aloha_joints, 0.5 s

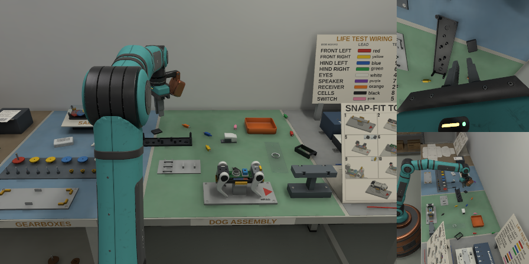R joints -16 16 85 0 79 58, 793 207 108, 0 -1 -100, 67 75 -1, 19. Camera -208 -238 616, 84 24 -48, 27 -96 0
[-0.278, 0.287, 1.479, -0.009, 1.376, 1.009, 0.18]

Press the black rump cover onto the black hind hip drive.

[-0.308, 0.349, 1.518, -0.004, 1.267, 1.025, 0.18]
